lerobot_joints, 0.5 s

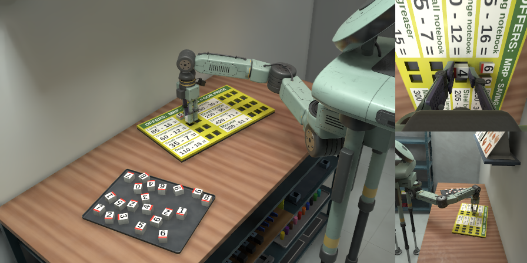R joints 41 93 -83 76 91 -98 -45, 832 -32 60, 0 0 -100, 99 -17 0, 30. Torso joints 613. Base. Camera -209 1060 1025, 55 -61 -57, -75 -65 -4
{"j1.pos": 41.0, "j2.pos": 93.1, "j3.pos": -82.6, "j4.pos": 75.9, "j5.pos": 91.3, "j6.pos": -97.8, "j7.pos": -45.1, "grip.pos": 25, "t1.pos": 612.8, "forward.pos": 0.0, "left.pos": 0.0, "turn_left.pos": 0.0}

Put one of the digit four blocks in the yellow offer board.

{"j1.pos": 41.2, "j2.pos": 91.9, "j3.pos": -83.2, "j4.pos": 76.4, "j5.pos": 90.2, "j6.pos": -97.0, "j7.pos": -44.9, "grip.pos": 21, "t1.pos": 612.8, "forward.pos": -0.2, "left.pos": -0.1, "turn_left.pos": 0.0}
